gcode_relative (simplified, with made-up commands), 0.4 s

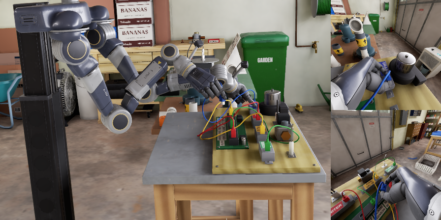R 566 -64 174, 56 26 -79, 46 -89 4, 7, tips 14 31 124, 16 61 126, 6 45 63, -10 43 56, -22 42 51. L 701 242 68, 63 3 -78, 1 -100 -2, 5, tips 16 -32 124, 16 -60 125, 7 -45 62, -10 -43 56, -22 -42 51. Base. Camera 548 -1758 556, -11 96 -24, 99 10 -5

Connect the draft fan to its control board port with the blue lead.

T1 G91 G1 X0.0 Y0.0 Z0.0 A0.0 B0.0 C0.0 S0.0
T2 G91 G1 X-0.1 Y-1.3 Z-3.0 A0.7 B0.2 C-0.1 S0.0
